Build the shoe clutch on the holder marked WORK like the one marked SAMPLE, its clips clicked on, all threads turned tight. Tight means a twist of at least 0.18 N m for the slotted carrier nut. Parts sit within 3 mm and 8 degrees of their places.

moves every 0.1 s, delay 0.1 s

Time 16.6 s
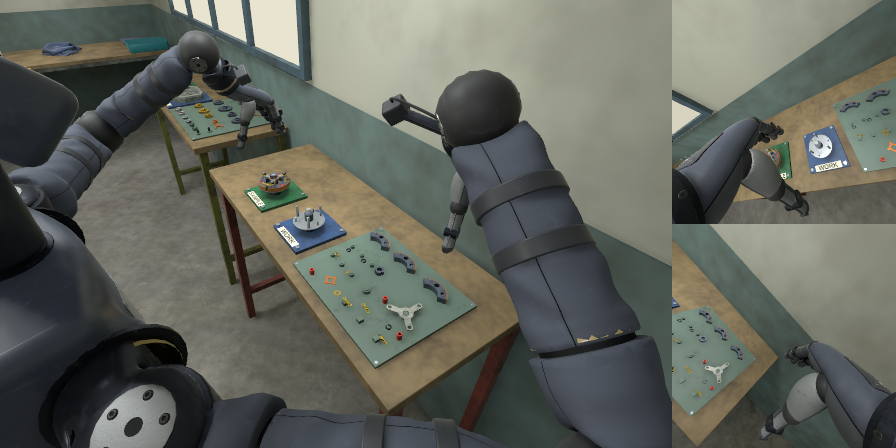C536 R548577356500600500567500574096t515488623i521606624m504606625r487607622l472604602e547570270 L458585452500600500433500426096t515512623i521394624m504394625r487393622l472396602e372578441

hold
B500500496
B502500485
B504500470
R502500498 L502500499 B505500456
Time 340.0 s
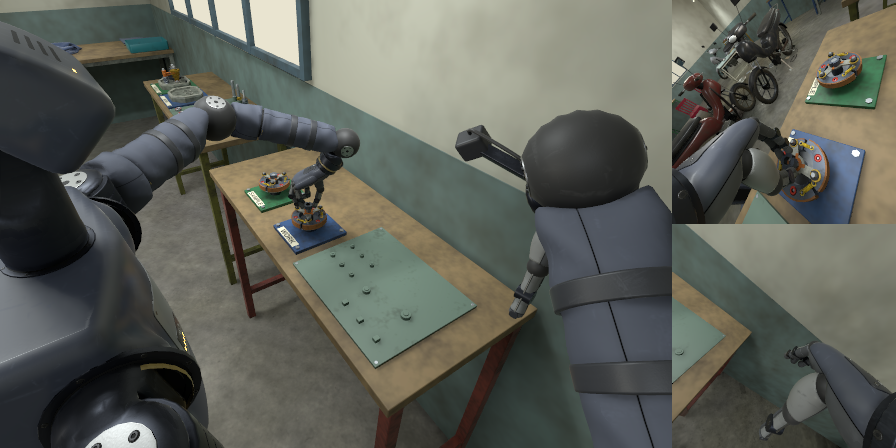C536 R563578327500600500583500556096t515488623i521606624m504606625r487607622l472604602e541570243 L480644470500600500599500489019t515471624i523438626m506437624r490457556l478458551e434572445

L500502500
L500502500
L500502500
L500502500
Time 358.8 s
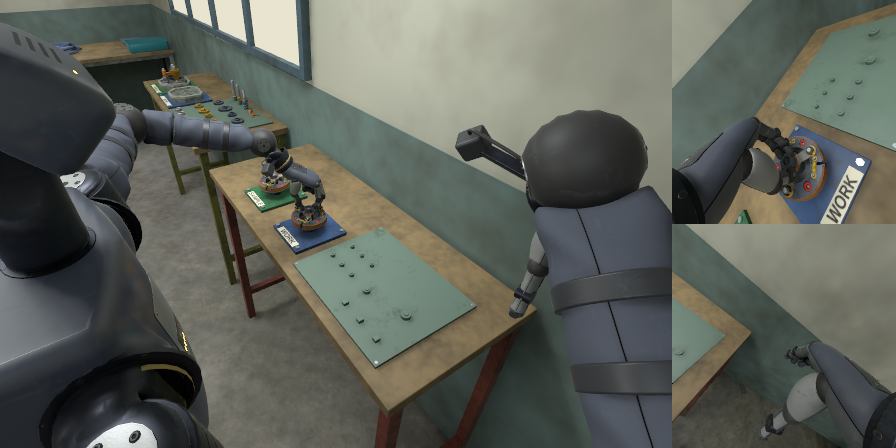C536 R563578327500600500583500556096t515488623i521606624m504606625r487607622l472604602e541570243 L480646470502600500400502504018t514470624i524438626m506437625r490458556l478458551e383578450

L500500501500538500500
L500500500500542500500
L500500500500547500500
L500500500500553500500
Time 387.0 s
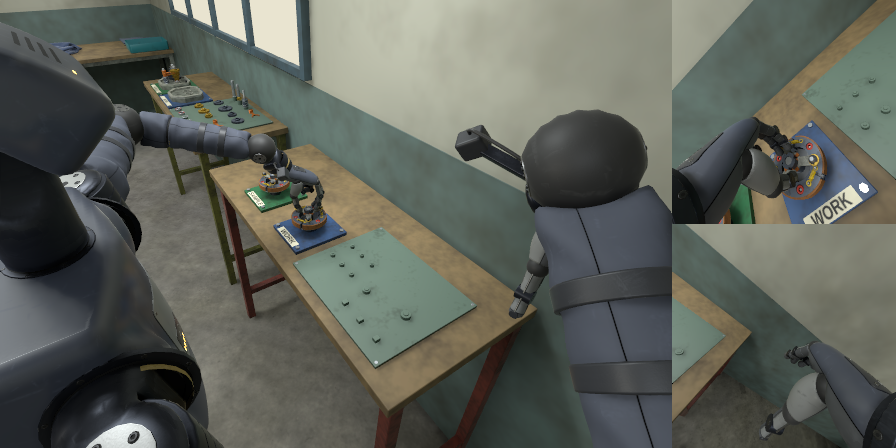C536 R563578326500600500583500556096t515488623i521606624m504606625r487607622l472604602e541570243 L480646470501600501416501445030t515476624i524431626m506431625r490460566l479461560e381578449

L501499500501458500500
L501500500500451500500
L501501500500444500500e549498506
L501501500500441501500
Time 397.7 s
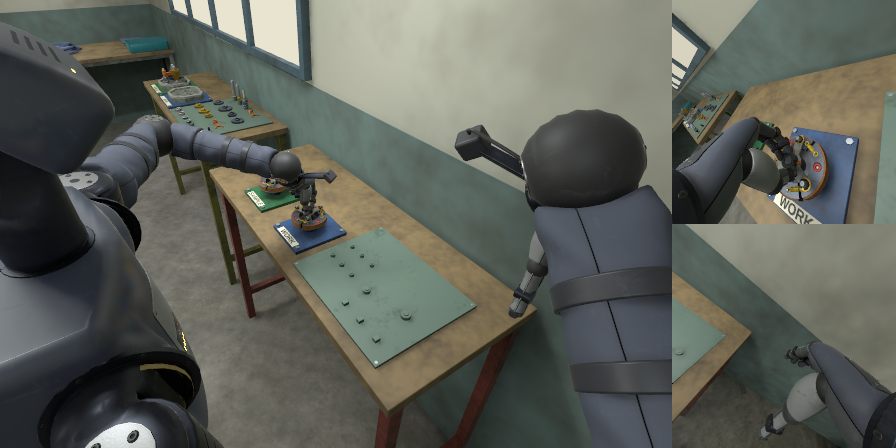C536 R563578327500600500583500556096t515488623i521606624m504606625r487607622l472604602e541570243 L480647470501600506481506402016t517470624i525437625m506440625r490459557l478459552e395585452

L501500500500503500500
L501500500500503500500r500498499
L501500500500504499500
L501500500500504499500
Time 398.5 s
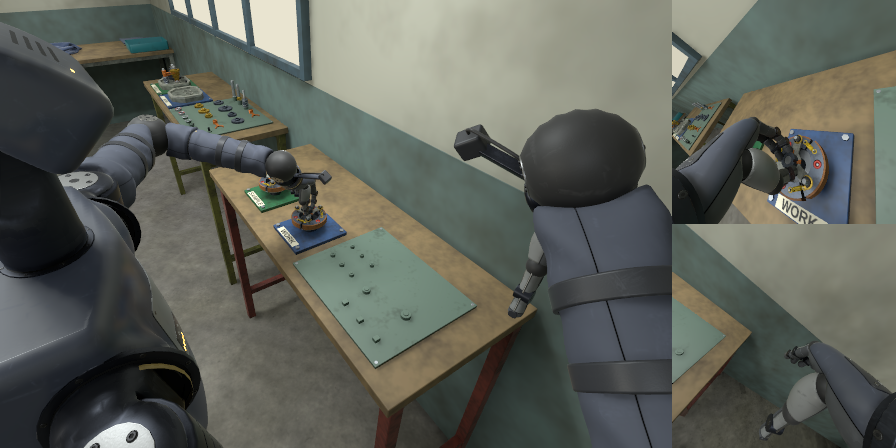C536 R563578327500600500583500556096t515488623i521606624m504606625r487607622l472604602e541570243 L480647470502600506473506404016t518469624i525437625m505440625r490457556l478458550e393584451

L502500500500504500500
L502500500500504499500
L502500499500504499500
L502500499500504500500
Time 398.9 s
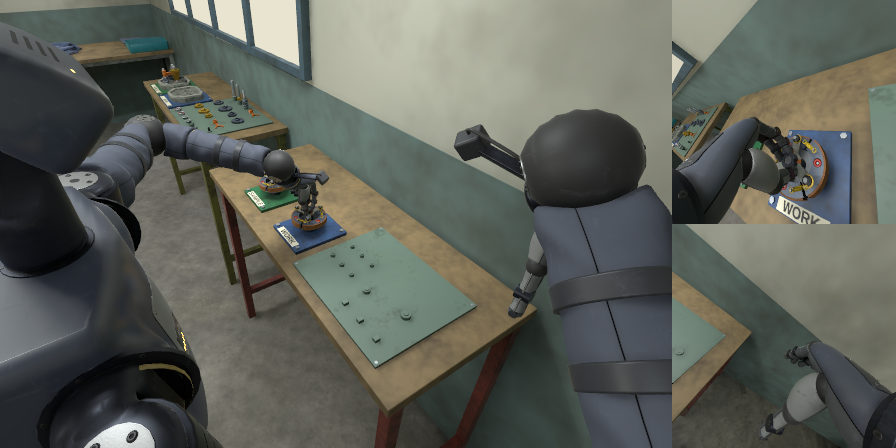C536 R562578327500600500583500556096t515488623i521606624m504606625r487607622l472604602e541570243 L480647470502600505467506406016t518469624i525437625m505440625r490457556l478458550e391584451

L502500500500504500500
L502500500500504500500
L502500499500504500500
L502500499500504500500
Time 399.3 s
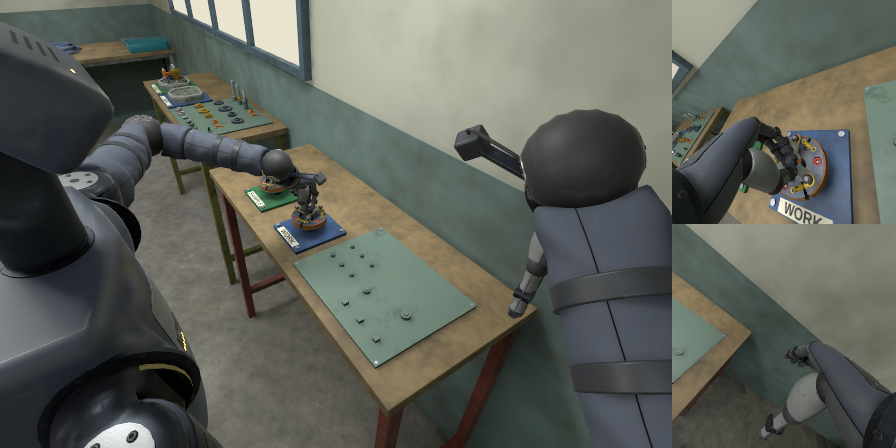C536 R563578326500600500583500556096t515488623i521606624m504606625r487607622l472604602e541570243 L480647470502600505463506407016t518469624i525437625m505440625r490457556l478458550e390584451

L502500499500504499500t498465483i496520492m501514493
L502500499500504499500
L502500499500504500500
L503500499500503500500
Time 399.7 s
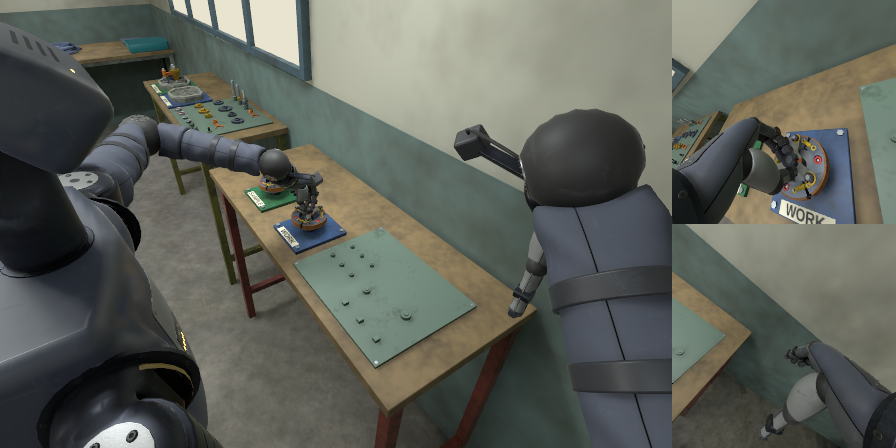C536 R562577327500600500583500556096t515488623i521606624m504606625r487607622l472604602e541570243 L479647471502600506458506409016t517469624i525436625m507440625r490457556l478458550e388584451

hold
hold
hold
hold
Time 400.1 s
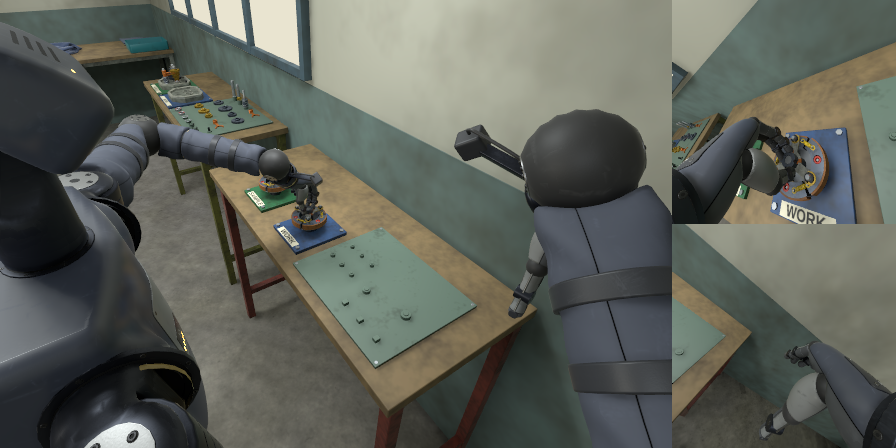C536 R563578327500600500583500556096t515488623i521606624m504606625r487607622l472604602e541570243 L480647470502600506457506410016t513469624i525437625m507439625r490457556l478458550e388584451

hold
Lt510469486i496520492m498515493
Lt515474489i496519493m497517492
Lt512487495i497518494
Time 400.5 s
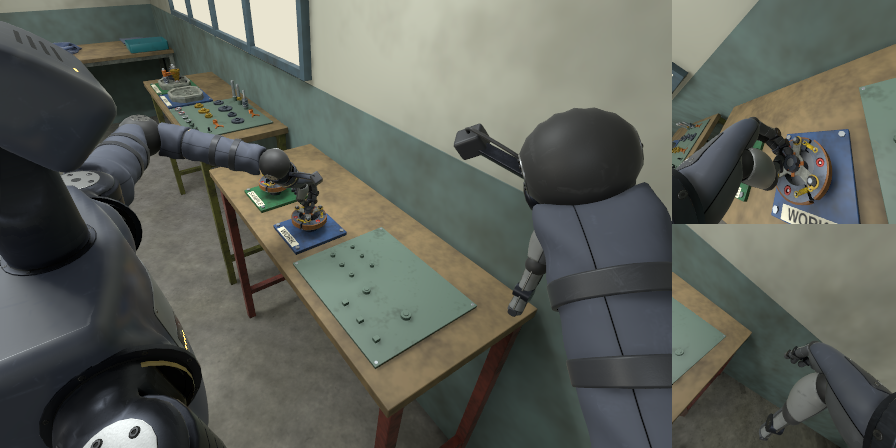C536 R563578327500600499583501556096t515488623i521606624m504606625r487607622l472604602e541570243 L480647472503600506457506410000t506448615i524442624m506443624r490457556l478458550e388584451

L501500493500502500500
L500500493500503500500t513486494i497518493m503518491
L499501494499504500500t513485493i496518493
L499501494499504500500m502520490
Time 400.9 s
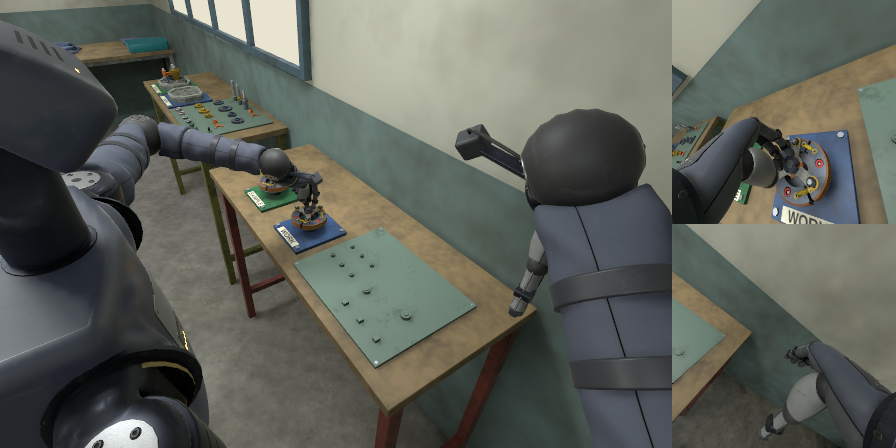C536 R563578327500600499583501556096t515488623i521606624m504606625r487607622l472604602e541570243 L480647472503600506455507411000t507446616i525443625m510443625r490457556l478458550e388584451

L501502493499504500500t511485492i494519492
L501502492499504501500t510484492i494520492m494521490
L501502493499504501500i495521491m496521489
L501502493499504500500
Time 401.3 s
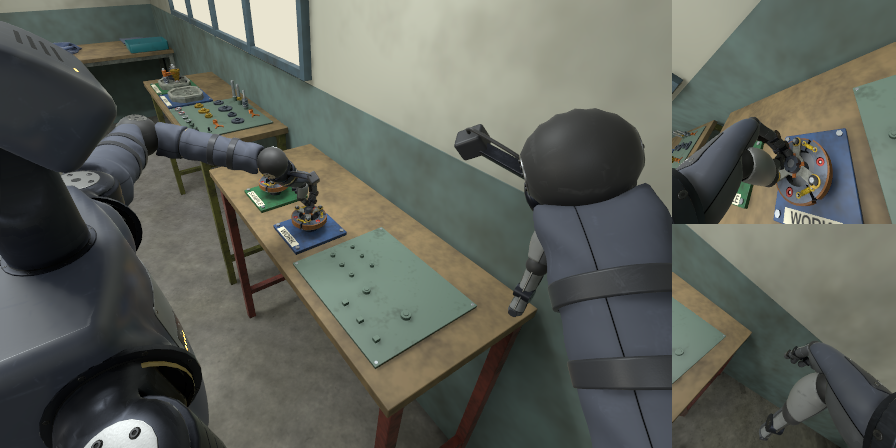C536 R563578327500600499583501556096t515488623i521606624m504606625r487607622l472604602e541570243 L480646472503600506451507413000t507447617i528444626m508443627r490457556l478458550e387584450

L500502492499504500500t511482491m497522488
L498503493499504501500i491515493m498524487
L496503495499504501500
L495504498499503501500i494511495
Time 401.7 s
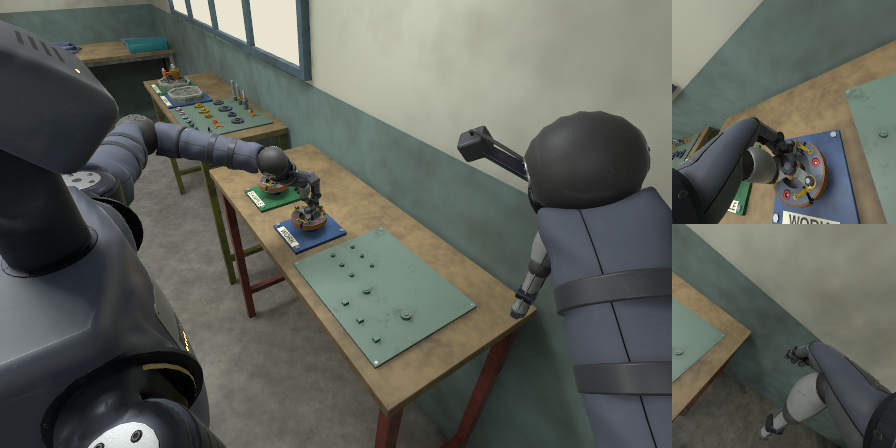C536 R563578326500600500583501556096t515488623i521606624m504606625r487607622l472604602e540570243 L482646471504600506445507416000t511443617i524453623m508440628r490457556l478458550e386584450

R498499501 L493505499499503501500t508485491i496511495m497527485
L493505498499503501500i496511495
L493505498m496527485
L493506499500501502500t508485491
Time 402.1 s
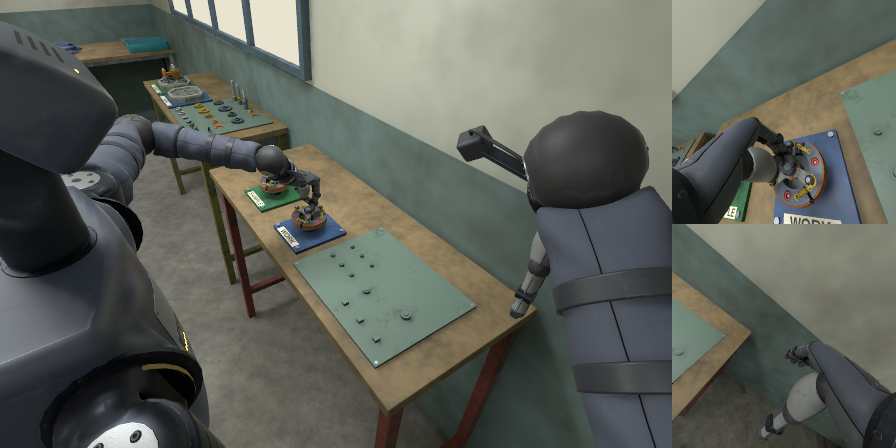C536 R563578326500600500583501556096t515488623i521606624m504606625r487607622l472604602e540570243 L483646470505600505442507419000t511442616i521453623m507440629r490457556l478458550e385584450

L498500500500500500500i498513493 B500500500
hold
hold
Lt508486492i499510494
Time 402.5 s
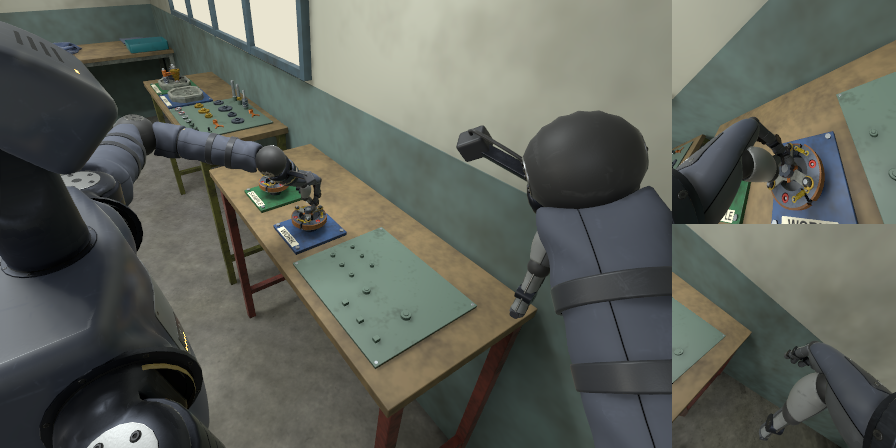C536 R563578327500600499583500556096t515488623i521606624m504606625r487607622l472604602e540570243 L483645470506600505441508420000t511442616i521455622m508440629r490457556l478458550e385584450

L496500500
Lt507487492i500510493m496526485
L491502501500499501500t506493496i501505496m497521488r500501501l500500501
L485504503500499503500t504512505i503492500m498507494r500500503l501503503
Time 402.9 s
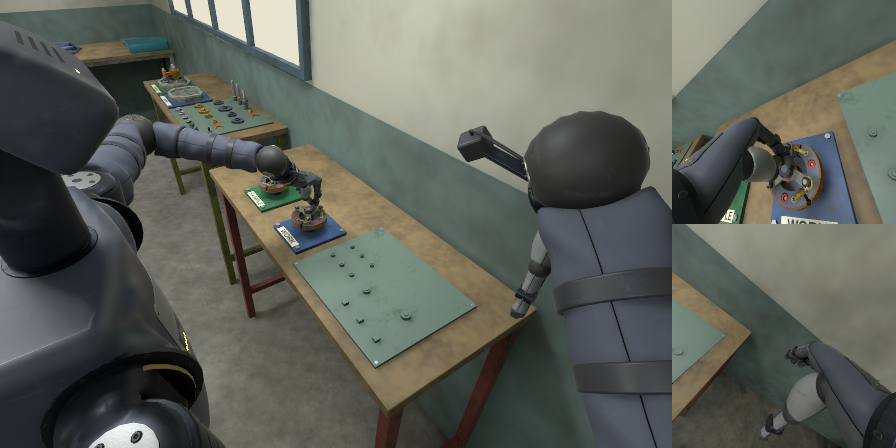C536 R563578327500600500583501556096t515488623i521606624m504606625r487607622l472604602e540570243 L484646469506600505441508420000t510442616i519454622m509440629r490457556l478458551e385584450

L483503504t503530509i506479502m498493497r500501506l501502507
L488500502t501535510i502475503m497490498r500502506l501502507
L491499503t500534508i501477502m498492497r500501504
Lt500527504i500491501m499494499r500500502l500500503
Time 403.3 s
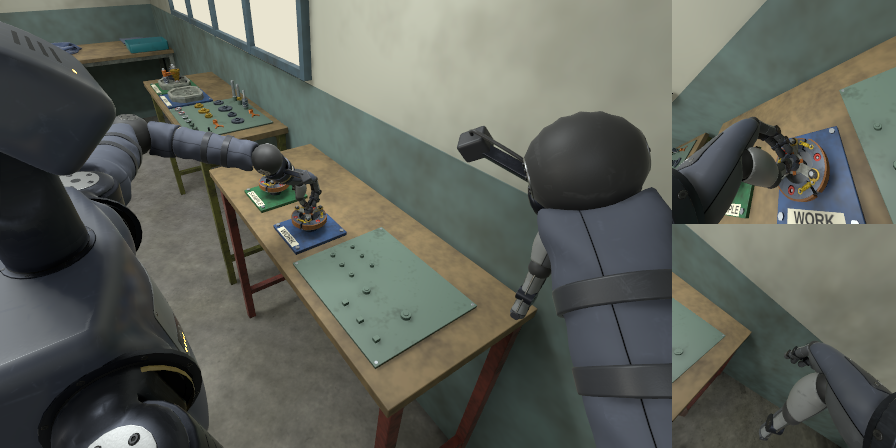C536 R563578326500600500583500556096t515488623i521606624m504606625r487607622l472604602e540570243 L480644470504600506441507419011t515459622i525433624m507432626r490459562l479461557e383584450

L499504500i500499500m499499499r500500502
Lt500503499r500500502
L501499499t500496499i499502500
R499499499 L500499499m500501500r500500502
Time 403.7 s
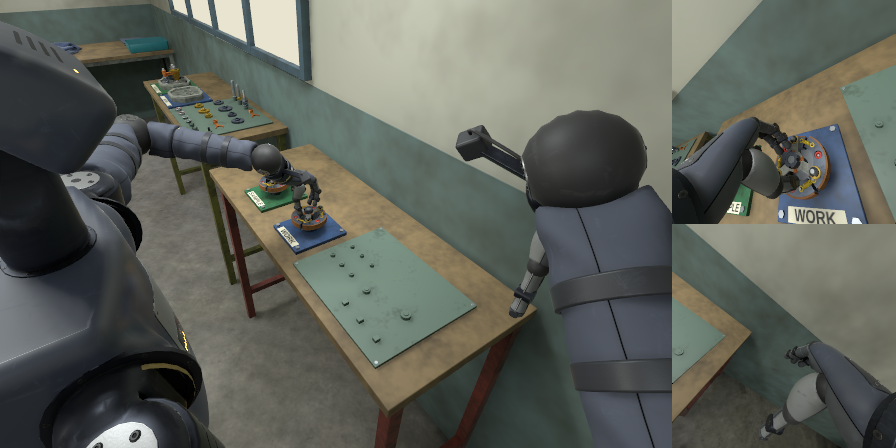C536 R563578327500600500583501556096t515488623i521606624m504606625r487607622l472604602e541570243 L479645471503600505442506419037t514481625i525429624m506429625r490459564l479461559e383584450

Lt500496500i499501501r500501501
L499500501t501498499i499501501r500501501
hold
L500499500
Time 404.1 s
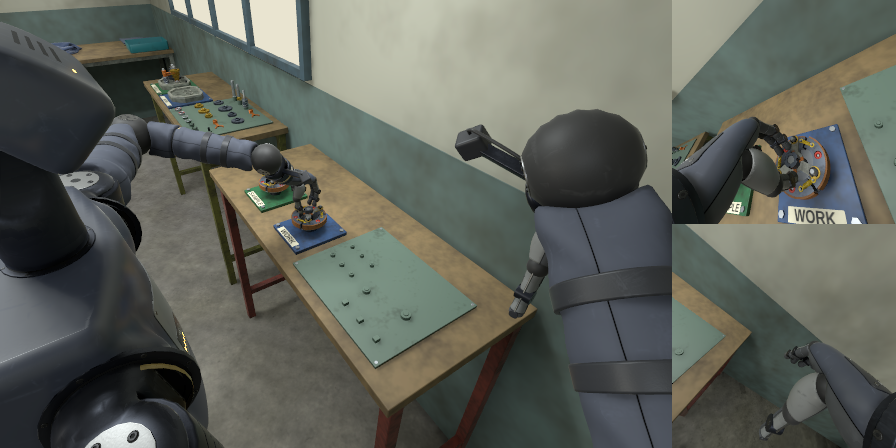C536 R563578326500600500583500556096t515488623i521606624m504606625r487607622l472604602e540570243 L479645471503600505442506419031t515476624i524430625m506430625r490460566l479461559e383584450

R500500500 L500498499
hold
hold
hold
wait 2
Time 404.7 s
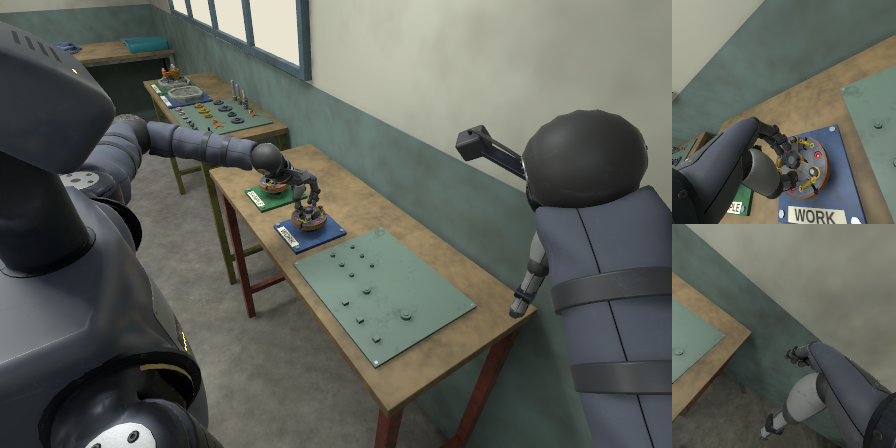C536 R563578326500600500583500556096t515488623i521606624m504606625r487607622l472604602e540570243 L479645470503600505442506419031t515476624i524430625m506430625r490460566l479461559e383583450

L502501501499491501500
L503502501497482502500
L503501500499483500500
L501501499502488499500
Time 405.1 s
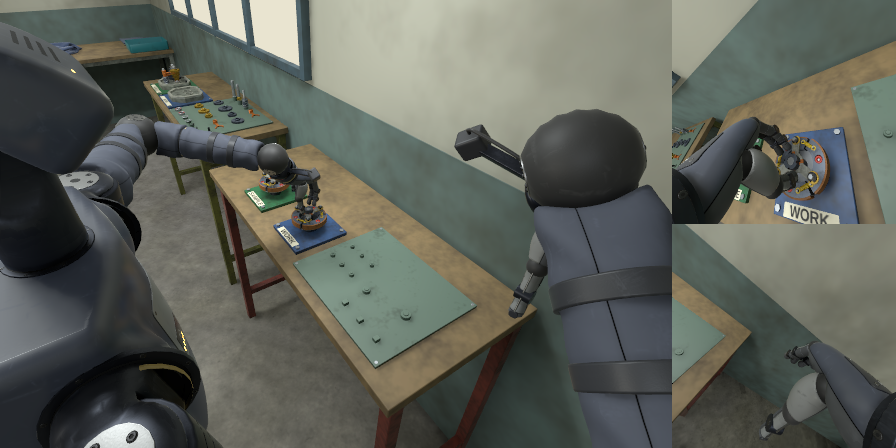C536 R563578327500600500583500556096t515488623i521606624m504606625r487607622l472604602e540570243 L480645471502600503458504409031t515476624i524430625m506430625r490460566l479461559e388584451

L499503499503491499500
L499505499501493500500
hold
L501501500500499500500t500497500i500504500m500504500
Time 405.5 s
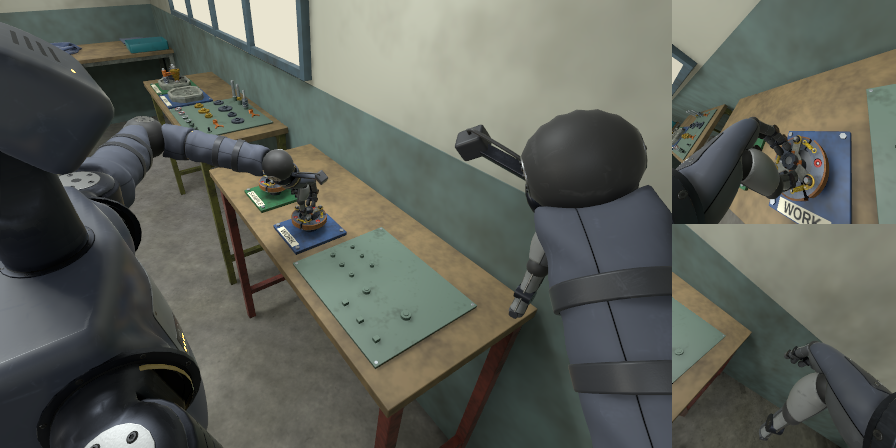C536 R563578326500600500583500556096t515488623i521606624m504606625r487607622l472604602e540570243 L480647470502600506467506406031t515476624i524430625m506430625r490460566l479461559e391585451

Lm500505500
Lt500497500i500504500m500505500
L499500500t500497500i500504500m500505500
Lt500497500i500504500m500505500
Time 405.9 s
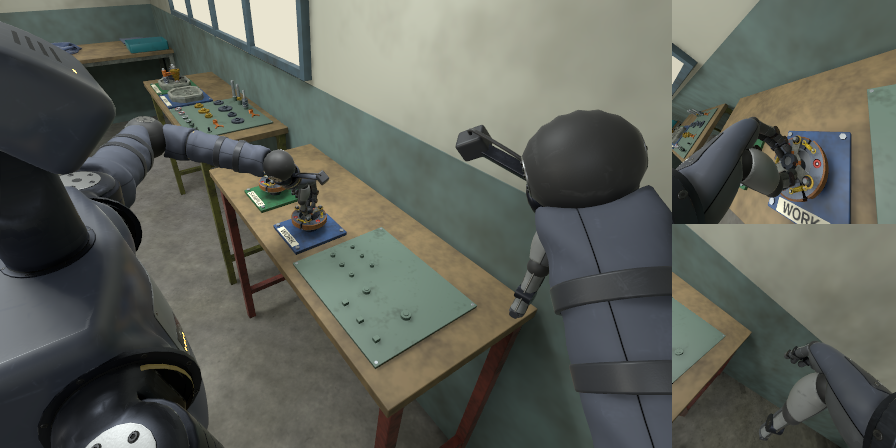C536 R563578326500600500583500556096t515488623i521606624m504606625r487607622l472604602e540570243 L480647470502600506468506406023t515473624i524435625m506436625r490460566l479461559e391585451

Lt500497500i500502500m500505500
L500500500t500495499i500503499m500503499
Lt502481494i498510497m499509496r500500498l500500498
Lt503473490i498514495m499512493r500500497
Ll501500497
Lt503474491i498514496m500512495r500500497
L500500500500502500500r500500497l501499498
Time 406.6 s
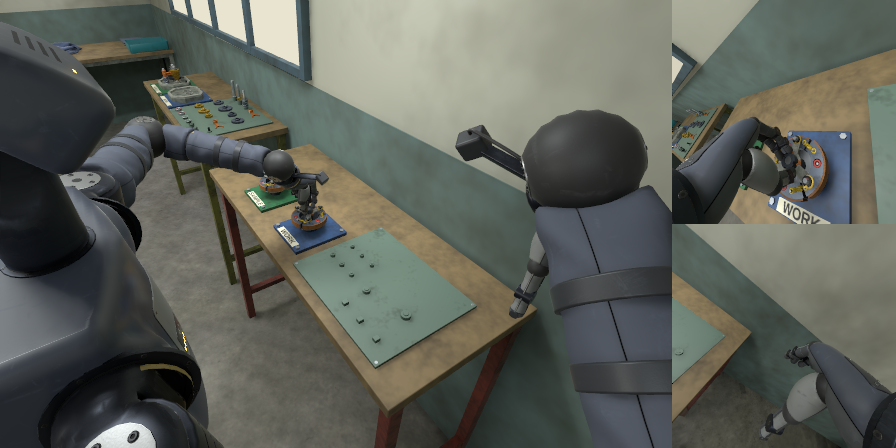C536 R563578327500600500583500556096t515488623i521606624m504606625r487607622l472604602e540570243 L480647470502600506467506406017t515470624i524437625m506439624r490460563l479461557e391585451

L500500500500505500500l501500498
L500500500500506500500i498514495r500500497l500500498
L501500500500506500500
L501500500500505500500r500499497l500500498
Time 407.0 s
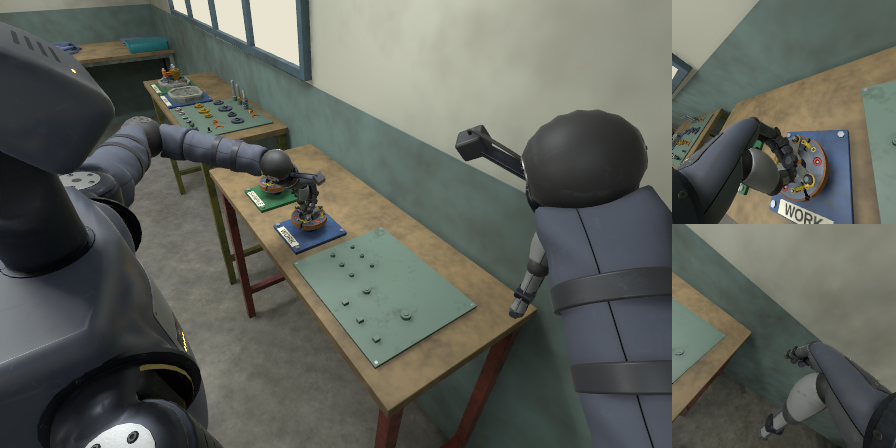C536 R563578326500600500583500556096t515488623i521606624m504606625r487607622l472604602e540570243 L480647470502600506460506408017t516470624i524437625m506440625r490460559l479460554e389585451

L501500500500505500500t502473489i497515494m500512494l500499498
L501500499500504500500t502469487i497517494m499514493l500499498
L501500499500504500500t502466484i497518493m499515492r499499498
L501500499500504500500t502464483i497520492m499516491l500499499
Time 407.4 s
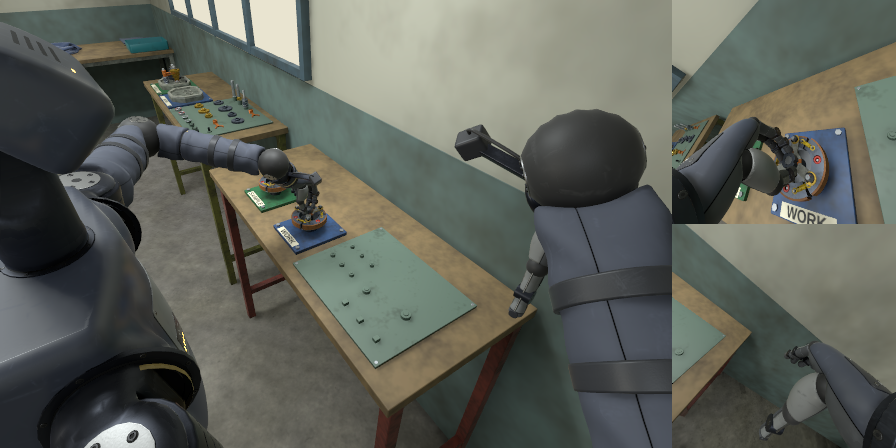C536 R563578327500600500583500556096t515488623i521606624m504606625r487607622l472604602e540570243 L480647470503600505455506411016t517470624i524437625m505440625r490459557l479459552e388585451

L501500500500503500500m500516492r499499499l500499499
L501500500500503500500r500498499
L501500500500504500500
L501500500500504500500
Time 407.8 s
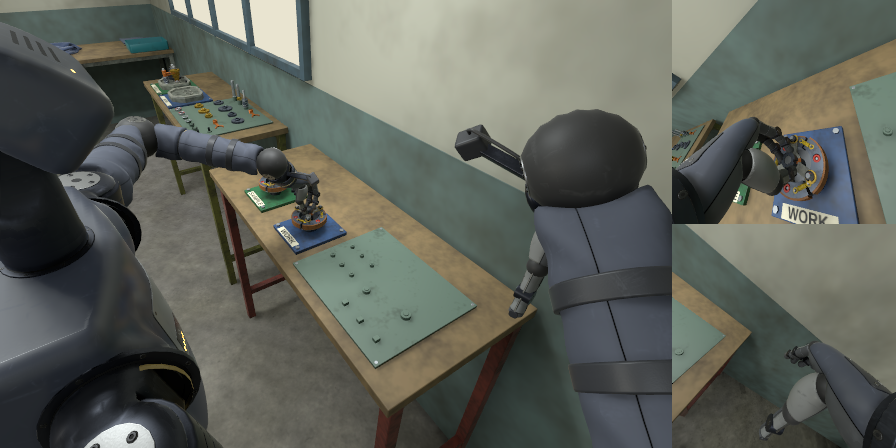C536 R563578326500600500583500556096t515488623i521606624m504606625r487607622l472604602e540570243 L480647470503600505450506413015t517469624i526437625m505440625r490457556l478458551e386585450

L501500500500503500500
L501500500500503500500
L501500500500504500500
L501500500500504500500
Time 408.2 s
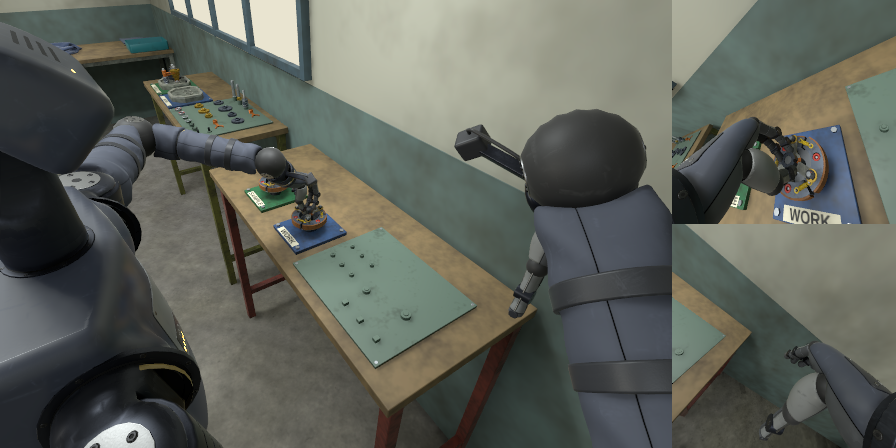C536 R563578326500600500583500556096t515488623i521606624m504606625r487607622l472604602e540570243 L480647470503600505446506416015t518469624i526437625m505441625r490457556l478458551e385585450

L501500500500504500500
L501500500500504500500t500465484i495520492
L501500499500504500500
L501500499500503499500
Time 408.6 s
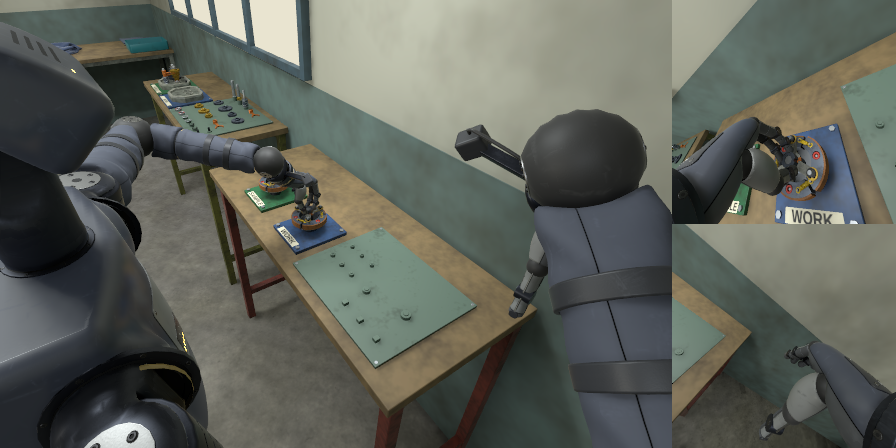C536 R563578327500600500583500556096t515488623i521606624m504606625r487607622l472604602e540570243 L480647471503600505442506419015t518469624i525437625m504441624r490457556l478458551e384585450

L501500499500504499500
L502500499500504500500t498465484
L502500499500504500500
L501500499500504500500
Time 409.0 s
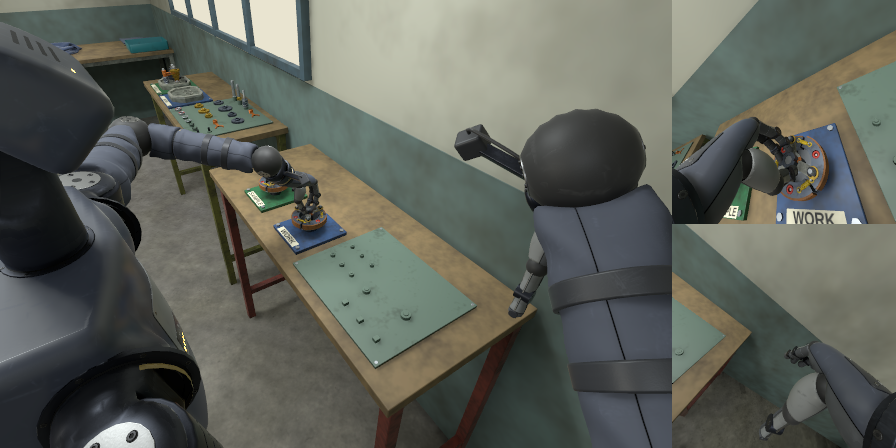C536 R563578327500600500583500556096t515488623i521606624m504606625r487607622l472604602e540570243 L480647471504600505438506421015t518469624i525437625m504441624r490457556l478458551e383585450

L501500499500504500500
L502500499500504500500
L502500499500504500500t497465484i495521491m501514493
L501500499500504500500
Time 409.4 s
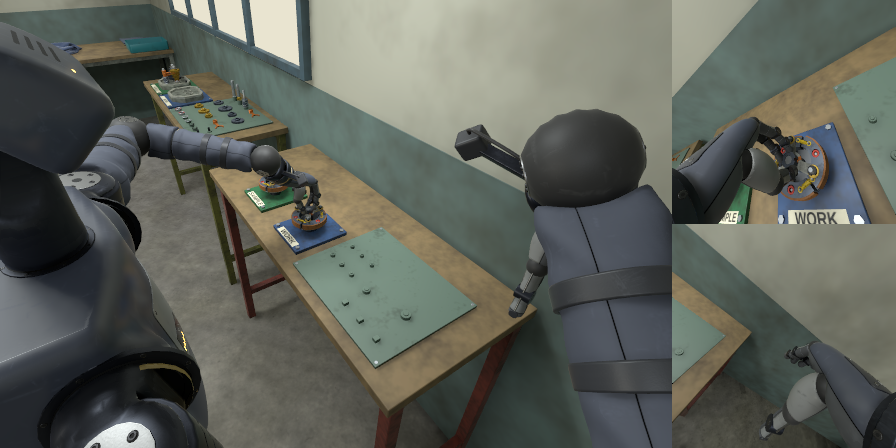C536 R563578327500600500583500556096t515488623i521606624m504606625r487607622l472604602e540570243 L480647471504600505435506425015t518469624i525437625m504441624r490457556l478458551e382584449

L502500499500504500500
hold
Lt496465483m500513493
hold
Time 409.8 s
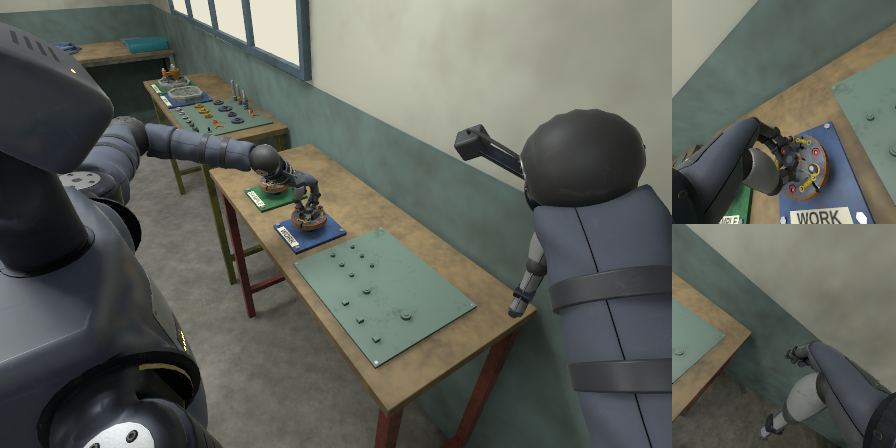C536 R563578327500600500583500556096t515488623i521606624m504606625r487607622l472604602e540570243 L480647471504600505433506426012t508466622i524437625m505442624r490457556l478458551e382584449

Lt507470486i497522491m500512494
Lt513482492i497519493m500513494
Lt512493498i498511496m500507496r500501502l500501501
L498500494t509512506i499498500m500496500r500501503l500501503
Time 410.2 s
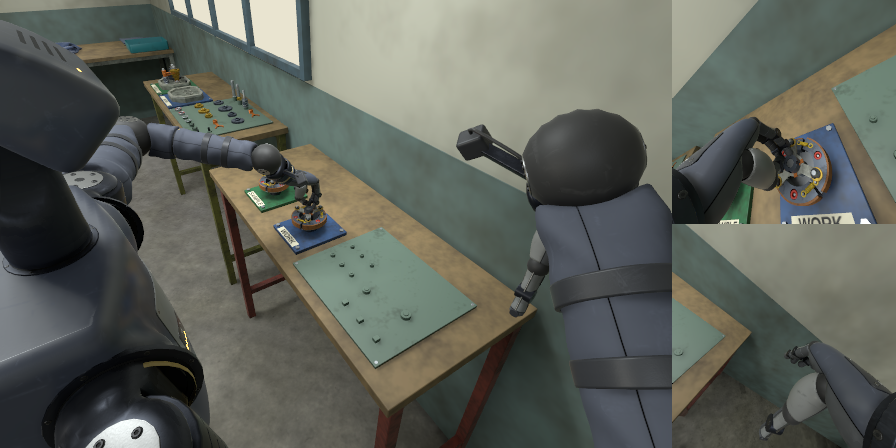C536 R563578327500600499583501556096t515488623i521606624m504606625r487607622l472604602e540570243 L481647472504600505432507427000t506449616i523442624m506444623r490457556l478458551e382584449

Lt507526508i501490501m501488501r500502508l501503506
Lt507530509i501489501m501488502r500501505l501502507
Lt510533509i501490501
Lt514529506i500496500m500496501r500500502
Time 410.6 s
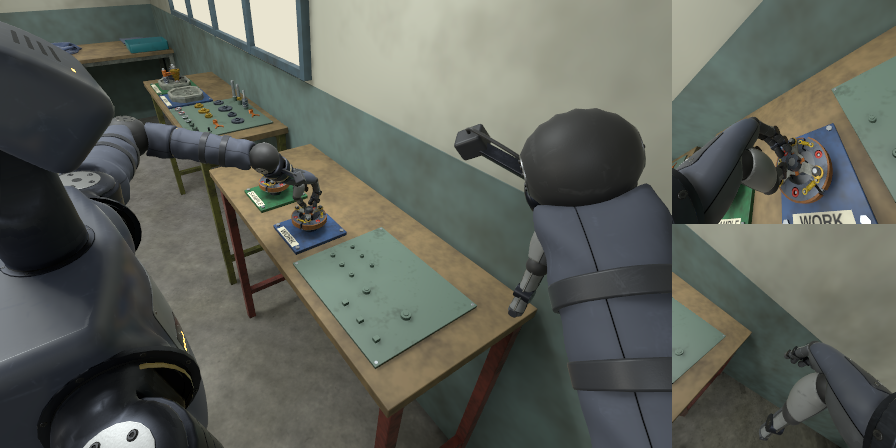C536 R562577326500600500583500556096t515488623i521606624m504606625r487607622l472604602e540570243 L480646471504600505432506427026t511472623i524430625m507432625r490459563l479461558e381584449

Lt509515502i500500499r500500502
L500501501t501498500i500502500l500500501
Lt497491499i500501500r500500502
L499498499t496491499
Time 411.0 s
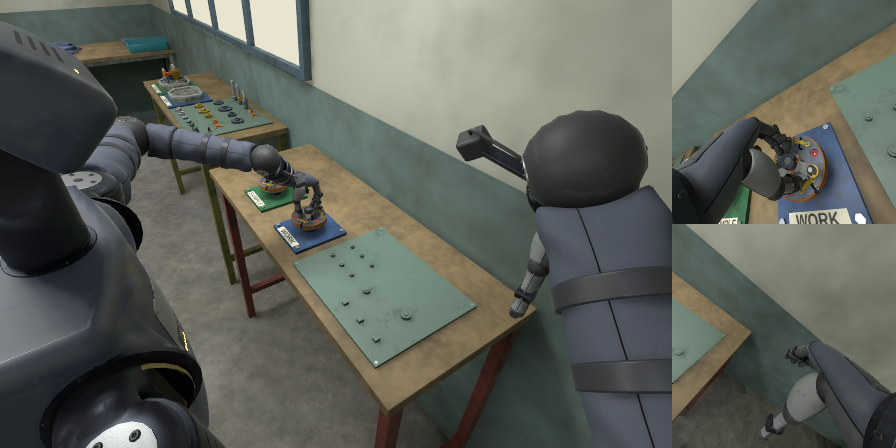C536 R563578327500600499583500556096t515488623i521606624m504606625r487607622l472604602e540570243 L480647471504600505432506427035t517481625i524431625m506430626r490459565l478461560e382584449

L500496499r500501501
L501495500r500501501e500494501
L500496501e500495500
hold
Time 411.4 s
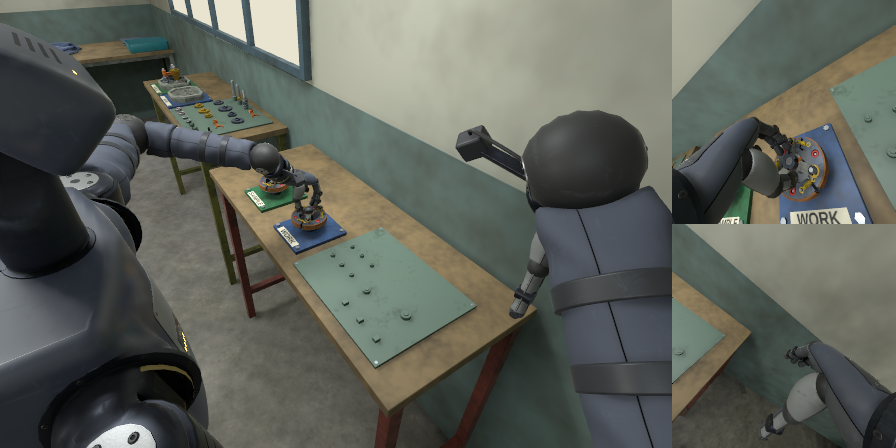C536 R563578326500600500583500556096t515488623i521606624m504606625r487607622l472604602e540570243 L480646470504600505432506427031t515477624i524431625m506430626r490460566l478461560e382583449

L499499500
hold
hold
hold
L501501500498491501500
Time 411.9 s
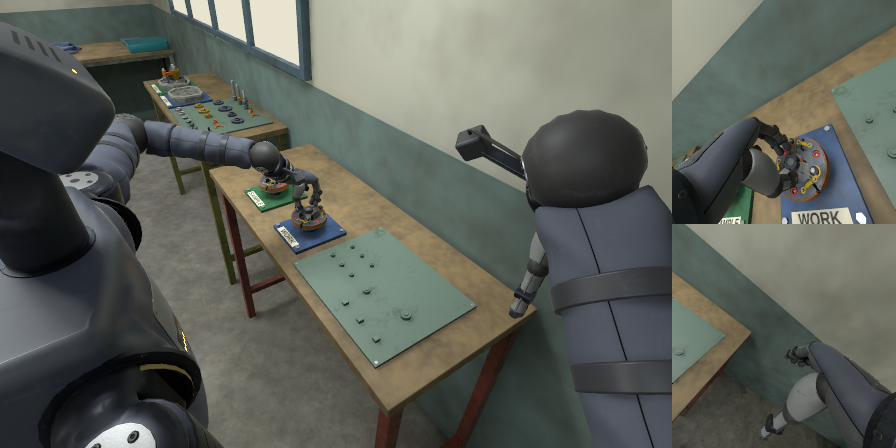C536 R563578327500600500583500556096t515488623i521606624m504606625r487607622l472604602e540570243 L480645471504600505432506427031t515476624i524431625m506430626r490460566l478461560e382583449

L501502500497480502500
L501501499499471501500
L501500498502468499500
L501502498503476499500
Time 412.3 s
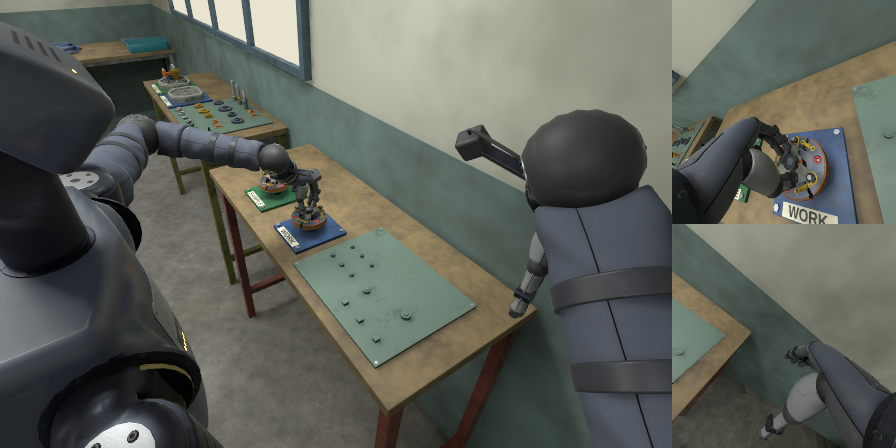C536 R563578327500600500583500556096t515488623i521606624m504606625r487607622l472604602e540570243 L480646470502600503459504409031t515476624i524431625m506430626r490460566l478461560e388584451

L500505500502487500500
hold
L499502500500499500500t500496500i500503500m500505500
Lt500495500i500504500m500506500
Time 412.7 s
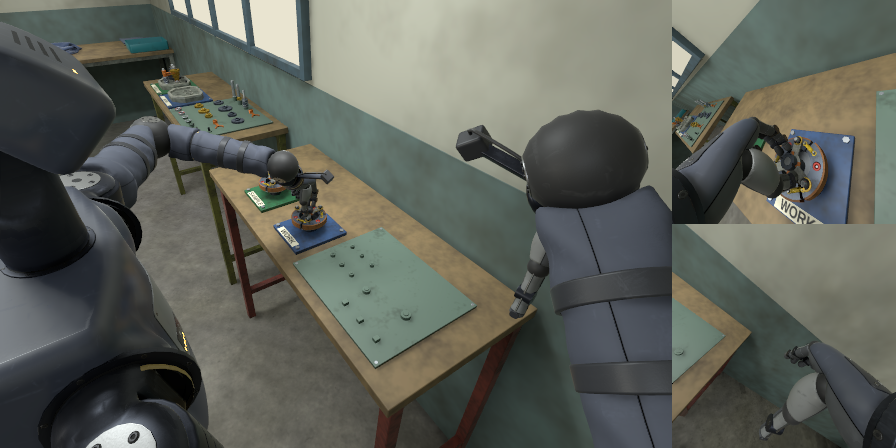C536 R563578326500600500583500556096t515488623i521606624m504606625r487607622l472604602e540570243 L480647470502600506476506403030t515476624i524431625m506431626r490460566l478461560e394585452

Li500504500m500506500
Lt500495500i500504500m500506500
Lt500495500i500504500m500501499
Li500505500
Lt501486496i499506498m499508496r500500499l501499499
L500501500t503472489i498513495m499516493r500500497l501500497
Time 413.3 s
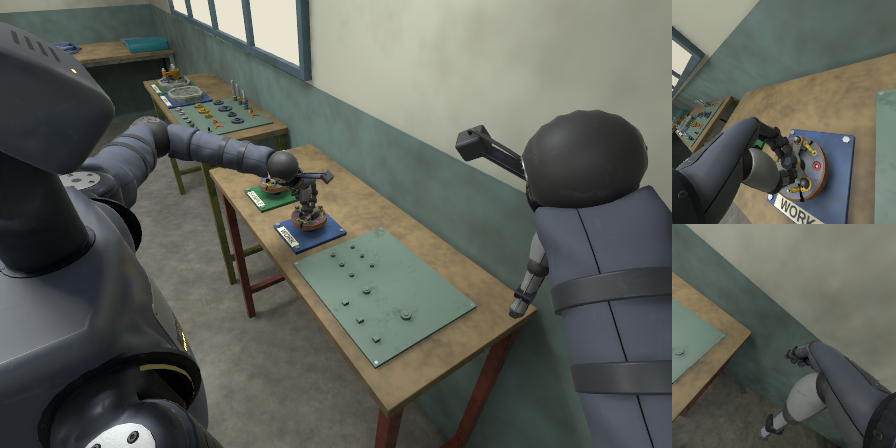C536 R563578326500600500583500556096t515488623i521606624m504606625r487607622l472604602e540570243 L480647470502600506476506403019t515470625i524436625m506437625r490460566l479461559e394585452

Lt504467485i497516494m499519492
L500501500500502500500t503473489i498513495m500514494r500500497l501500497
L500500500500505500500r500500497l501500497
L500500500500506500500t502472489i498514495m499515494r500500497
L501500500500506500500t501473489i498513495m499514494r500500497l500500498
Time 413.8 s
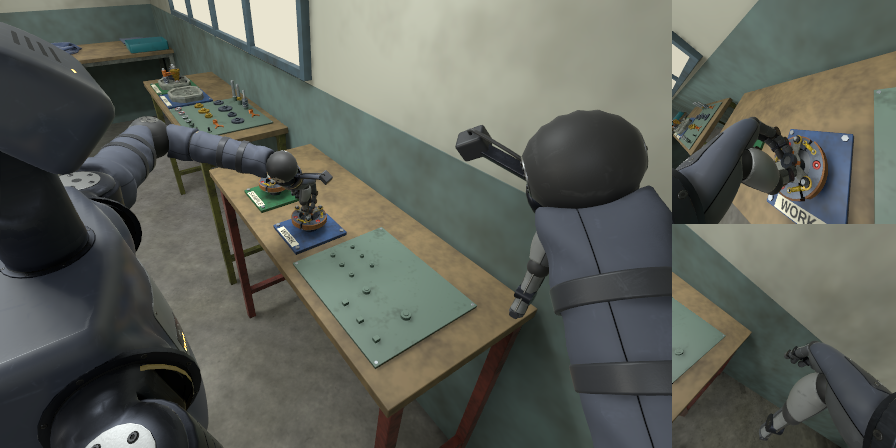C536 R563578326500600500583500556096t515488623i521606624m504606625r487607622l472604602e540570243 L480647470502600506473506404017t516469624i524437625m507438625r490460562l479461556e393585451

L501500500500505500500t501474490r500500497l500500498
L501500500500505500500i497512496l500500498
L501500500500504500500t501470487i497514495m499515493r500499498l500499498
L501500500500504499500t501466484i497516494m499517492
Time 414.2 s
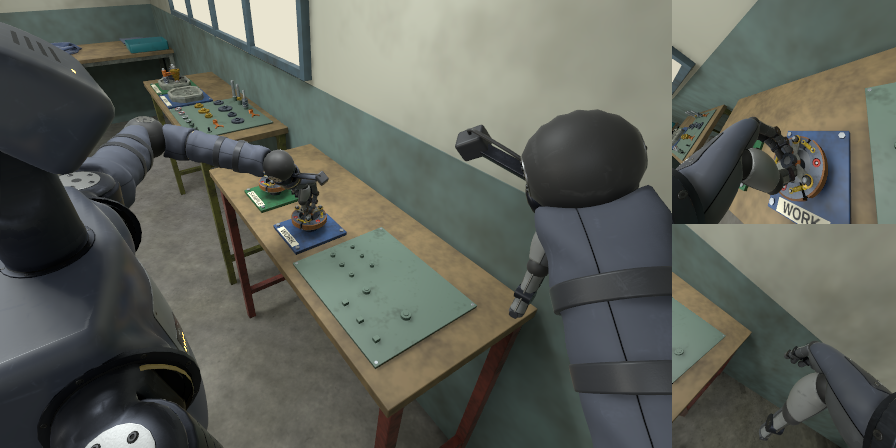C536 R563578326500600500583500556096t515488623i521606624m504606625r487607622l472604602e540570243 L480647470502600506464506407017t517470624i524437625m506438625r491460559l479461553e391585451

L501500500500504499500t502463482i497518493m499518491r499499498
L500500500500503500500t501464482r499499499l500499499
L500500501500503500500
L500500501500503500500t499471488i498515495m502515494r500499499l500499499
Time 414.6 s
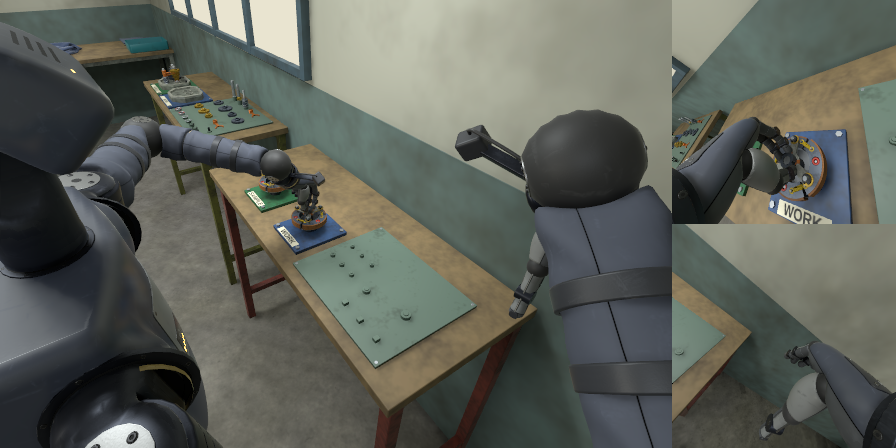C536 R563578326500600500583500556096t515488623i521606624m504606625r487607622l472604602e540570243 L480647470502600505460506409016t517468624i523437625m503439625r490459557l479459552e389585451

L500500501500503500500t499473489i498514495m503513494r500499499l500499499
L500500501500503500500t499470486i498516494m502515493
L501500500500504500500t499466484i498518493m501517492r500498499
L501500500500504500500t499464483i498519493m500518492
